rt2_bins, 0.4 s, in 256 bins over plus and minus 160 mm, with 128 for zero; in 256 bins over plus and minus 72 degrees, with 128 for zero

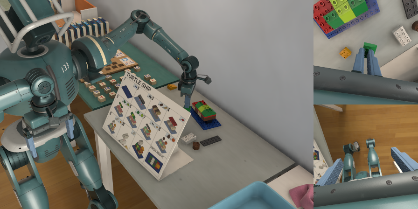R 330 -123 1112, 0 0 -100, 0 -100 0, 110. L 240 581 875, 1 1 -100, 50 -87 0, 9. Base. Camera 1105 -446 1795, -59 57 -57, 69 73 1

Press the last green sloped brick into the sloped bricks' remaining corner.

0 128 128 128 128 128 128 0 129 150 144 128 128 200 255 128 128 128
